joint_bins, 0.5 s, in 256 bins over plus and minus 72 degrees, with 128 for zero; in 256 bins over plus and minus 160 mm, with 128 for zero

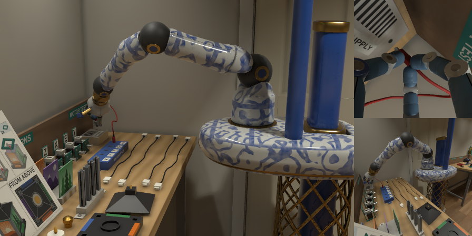R joints -26 67 -47 87 -15 15 86, 682 -201 92, 39 -66 -64, 31 -56 77, 9, tips 0 -21 147, 8 0 143, -8 1 143. Torso joints 583. Base. Camera 66 1374 510, 17 -95 -25, -98 -18 0

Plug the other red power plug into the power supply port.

122 137 120 129 130 124 136 10 128 128 128 128 128 128 128 128 128 128 128 128 128
